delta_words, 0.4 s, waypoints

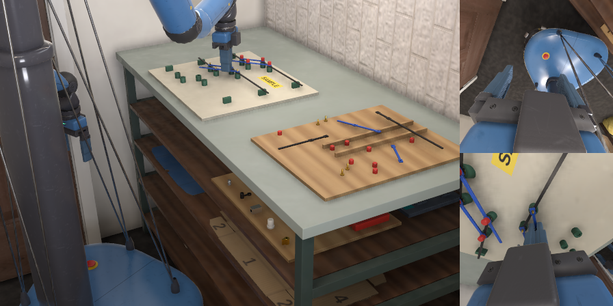R -35 686 1904, 0 100 0, -40 0 -92, 4. L -504 880 1722, 0 100 0, 79 0 -62, 94. Base. Camera 1508, -2 46 89, 100 4 0

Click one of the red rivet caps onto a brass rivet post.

R up 2 open 15 L right 0 B500500500
